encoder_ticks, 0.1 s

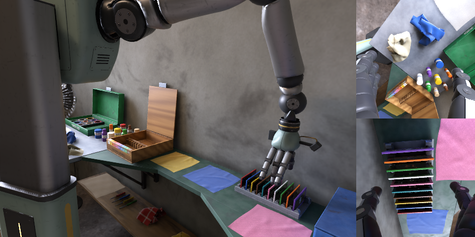R joints 19 105 -74 92 -35 13 -68, 216 -689 112, 0 0 -100, -90 43 0, 123, tips 0 -71 145, 23 102 129, 0 69 147, -23 102 129. L joints 136 75 -134 132 -84 9 -22, 368 371 303, -1 0 -100, 97 25 -1, 126, tips 0 76 145, 23 -74 147, 0 -74 147, -23 -74 147. Torso joints 879. Base. Camera -543 -585 454, 92 32 -24, 33 -94 2
2262,3248,1208,3097,1649,2193,1274,123,0,-71,145,23,102,129,0,69,147,-23,102,129,3601,2904,521,3552,1093,2150,1795,126,0,76,145,23,-74,147,0,-74,147,-23,-74,147,879,0,0,2048

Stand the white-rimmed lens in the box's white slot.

2262,3245,1210,3095,1648,2192,1274,123,0,-71,145,23,102,130,0,70,146,-23,102,130,3600,2903,521,3552,1093,2150,1795,126,0,76,145,23,-74,147,0,-74,147,-23,-74,147,879,0,0,2048
